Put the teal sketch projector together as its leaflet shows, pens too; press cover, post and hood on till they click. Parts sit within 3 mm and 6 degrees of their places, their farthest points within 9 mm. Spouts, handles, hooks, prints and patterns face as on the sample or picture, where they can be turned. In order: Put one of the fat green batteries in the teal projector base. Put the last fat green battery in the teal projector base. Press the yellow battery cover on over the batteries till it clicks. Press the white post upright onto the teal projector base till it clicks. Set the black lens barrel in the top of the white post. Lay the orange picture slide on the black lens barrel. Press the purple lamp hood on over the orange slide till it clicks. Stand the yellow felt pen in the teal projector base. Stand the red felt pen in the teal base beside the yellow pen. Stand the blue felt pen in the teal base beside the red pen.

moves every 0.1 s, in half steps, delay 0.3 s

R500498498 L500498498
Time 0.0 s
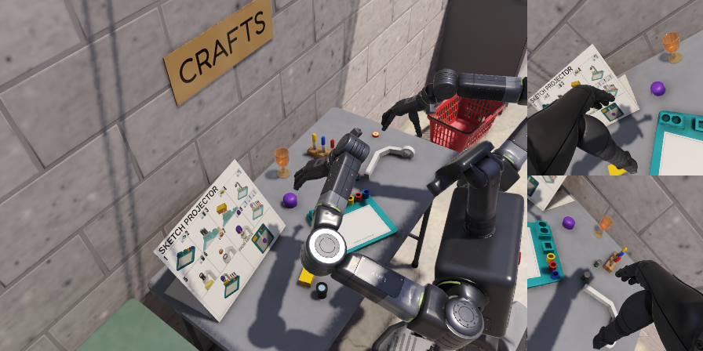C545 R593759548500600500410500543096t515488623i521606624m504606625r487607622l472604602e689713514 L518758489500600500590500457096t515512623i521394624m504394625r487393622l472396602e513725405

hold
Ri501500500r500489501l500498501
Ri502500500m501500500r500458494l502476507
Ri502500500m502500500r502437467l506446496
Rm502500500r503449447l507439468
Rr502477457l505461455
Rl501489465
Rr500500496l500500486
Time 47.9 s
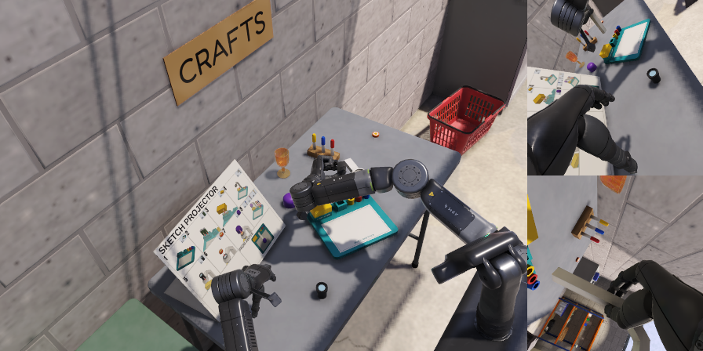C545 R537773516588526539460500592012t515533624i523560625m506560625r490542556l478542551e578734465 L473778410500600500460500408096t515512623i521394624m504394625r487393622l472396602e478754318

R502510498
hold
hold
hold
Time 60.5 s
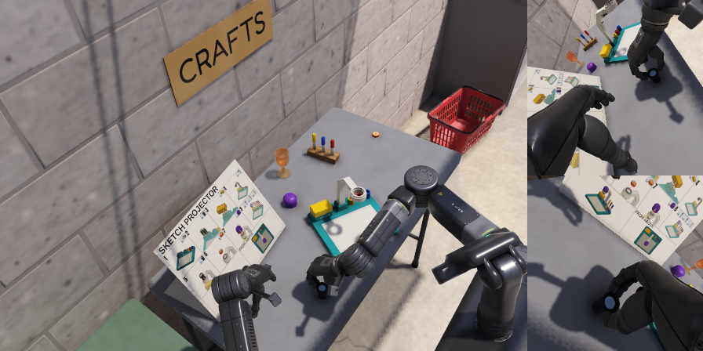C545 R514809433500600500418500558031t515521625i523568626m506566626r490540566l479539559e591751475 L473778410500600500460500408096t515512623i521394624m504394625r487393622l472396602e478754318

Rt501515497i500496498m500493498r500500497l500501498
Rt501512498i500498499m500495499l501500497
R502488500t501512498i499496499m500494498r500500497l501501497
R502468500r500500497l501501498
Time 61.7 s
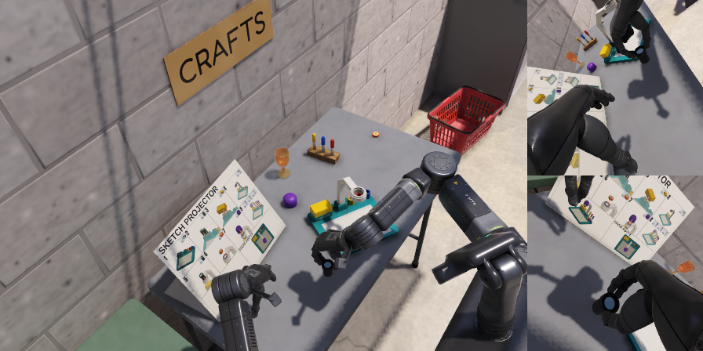C545 R521786445500600500417500555029t515522624i524566626m506565625r490540558l479541553e606740480 L473778410500600500460500408096t515512623i521394624m504394625r487393622l472396602e478754318

R549412577500494500500t501514497r499501499
R549410579r499501499
R549412579500494498500r500502499
R549412579502494498500t501515497m500491497e552480497 Le500498502
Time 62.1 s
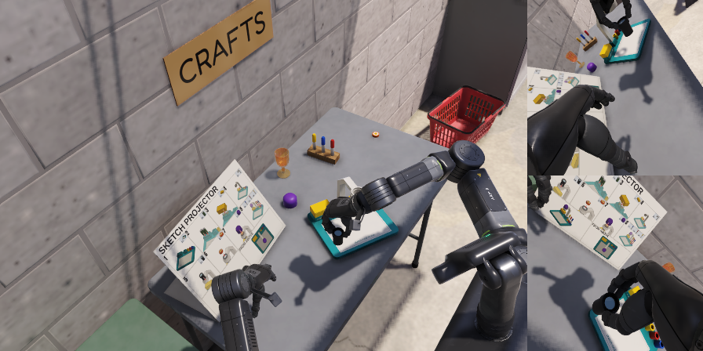C545 R531768461499600499415500552029t515522624i524566625m506565625r490541557l478542551e622736483 L473778410500600500460500408096t515512623i521394624m504394625r487393622l472396602e478754318

R547414577502494500500
R547418577500496500500
R545440573500496500500
R542470568500496500500
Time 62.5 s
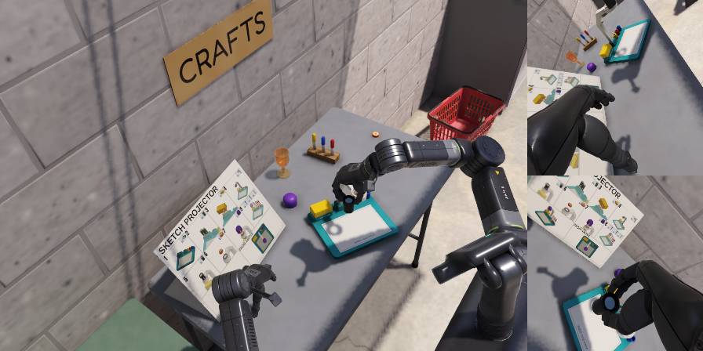C545 R540751477500600500413500549029t515522624i524566625m506565626r490543556l478542551e633732482 L473778411500600500460500408096t515512623i521394624m504394625r487393622l472396602e478754318

R533508552502496500500
R522544535
R513558517
R506552506
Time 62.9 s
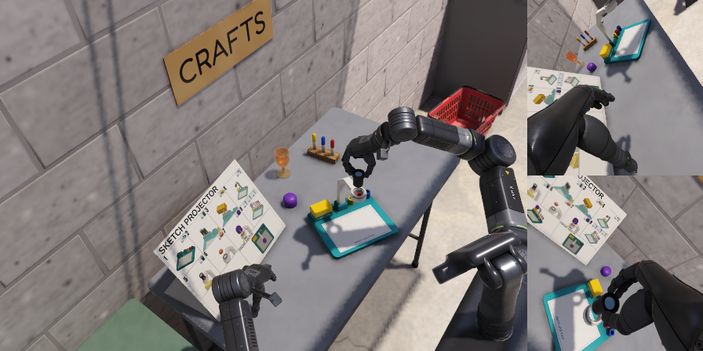C545 R548745491500600499411500546029t516522624i524566625m506565626r490543556l478542551e639734482 L473778411500600500460500408096t515512623i521394624m504394625r487393622l472396602e478754318

R502532500
R500516496
R500506496
hold
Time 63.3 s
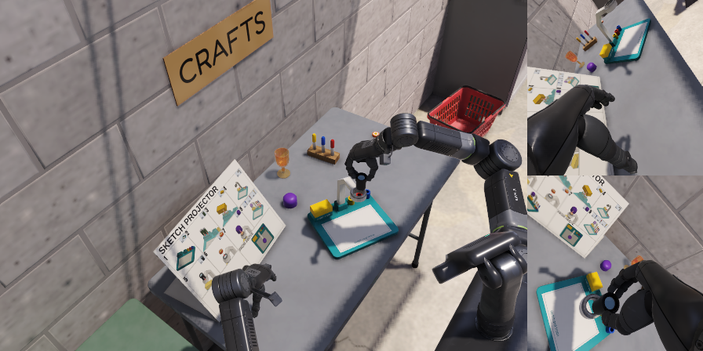C545 R550755493500600500411500546029t516522624i524566625m506565626r490543556l478542551e643739482 L473778411500600500460500408096t515512623i521394624m504394625r487393622l472396602e478754318

hold
hold
hold
hold
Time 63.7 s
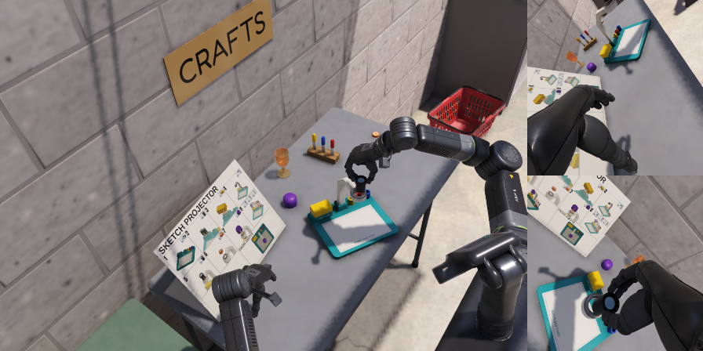C545 R550756493500600500411500546029t516522624i524566625m506565626r490543556l478542551e644739482 L473778411500600500460500408096t515512623i521394624m504394625r487393622l472396602e478754318

R500496496
Re500490500
R500496496
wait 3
R496500498
R492502496502498500500
R494508496
